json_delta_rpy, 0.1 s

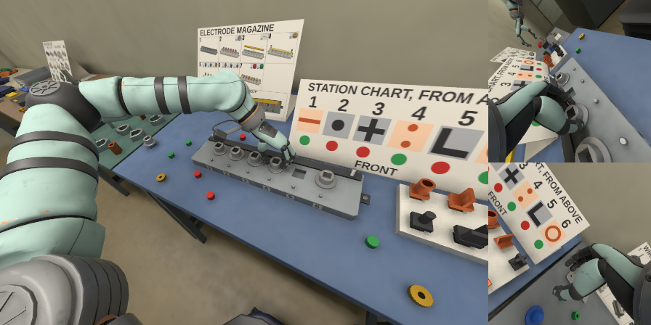R 564 -321 136, 0 0 -100, 98 21 0, 42, tips 13 12 104, 18 66 105, 3 66 106. L 514 171 46, 0 0 -100, -12 99 0, 30, tips 13 -19 105, 18 -61 105, 4 -62 105. Base. Head 30 32. Camera 236 45 387, 53 43 -73, 48 -86 -16

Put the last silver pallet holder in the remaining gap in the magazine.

{"left": {"position": {"x": 0.1, "y": 2.3, "z": 10.0}, "grip": 0.46, "thumb": {"thumb_x": -0.1, "thumb_y": -4.2, "thumb_z": 0.0}, "index": {"index_x": 0.0, "index_y": 4.0, "index_z": 0.0}, "middle": {"middle_x": 0.0, "middle_y": 4.1, "middle_z": 0.0}}}
